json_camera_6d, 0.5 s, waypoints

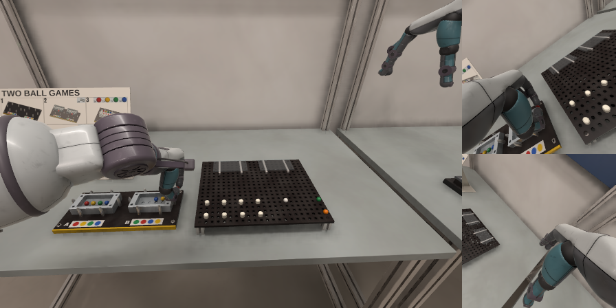R 455 -200 539, 0 85 52, -39 -48 79, 119, tips 21 -14 152, 30 130 154, 6 130 155. L -144 96 570, 1 80 60, -2 60 -80, 0, tips 24 -45 133, 27 -72 136, 9 -54 84. Base. Head -23 31. Camera 1245, 0 -86 -52
{"right": {"position": [0.455, -0.200, 0.539], "rotation": [-0.919, 0.205, -0.336, -0.394, -0.478, 0.786], "gripper": 0.119, "thumb": [0.021, -0.014, 0.152], "index": [0.030, 0.130, 0.154], "middle": [0.006, 0.130, 0.155]}, "left": {"position": [-0.144, 0.096, 0.570], "rotation": [1.000, 0.008, -0.021, -0.021, 0.602, -0.799], "gripper": 0.000, "thumb": [0.024, -0.045, 0.133], "index": [0.027, -0.072, 0.136], "middle": [0.009, -0.054, 0.084]}, "base": [0.000, 0.000, 0.000], "head": [-0.405, 0.543]}

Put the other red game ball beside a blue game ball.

{"right": {"position": [0.455, -0.200, 0.539], "rotation": [-0.919, 0.206, -0.335, -0.393, -0.476, 0.787], "gripper": 0.119, "thumb": [0.021, -0.014, 0.152], "index": [0.030, 0.130, 0.154], "middle": [0.006, 0.130, 0.155]}, "left": {"position": [-0.228, 0.107, 0.590], "rotation": [0.999, -0.023, 0.043, 0.048, 0.625, -0.779], "gripper": 0.000, "thumb": [0.025, -0.048, 0.132], "index": [0.027, -0.069, 0.135], "middle": [0.009, -0.055, 0.084]}, "base": [0.000, 0.000, 0.000], "head": [-0.405, 0.544]}
